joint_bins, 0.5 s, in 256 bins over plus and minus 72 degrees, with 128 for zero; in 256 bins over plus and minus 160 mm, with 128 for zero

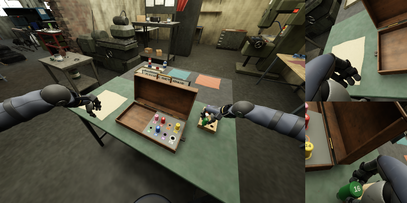R joints 82 75 -97 110 68 -41 24, 523 -330 174, 0 -1 -100, 94 34 0, 22, tips 15 29 124, 24 66 125, 6 65 126, -10 41 57, -22 42 52. L joints 83 74 -81 123 61 -69 53, 500 302 274, 0 0 -100, -100 0 0, 34, tips 15 -22 124, 21 -72 125, 4 -71 125, -13 -73 122, -28 -74 109. Torso joints 821. Base. Head 0 42. Camera 133 0 679, 74 0 -67, 0 -100 0

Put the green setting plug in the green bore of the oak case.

127 106 128 140 101 112 170 19 128 128 128 128 128 128 128 128 128 127 130 126 128 128 127 128 128 128 128 128 128 128 91 128 128 128 128 128 128 128 128 128 128 128 128 128 128 128 128 128 128 128 128 128
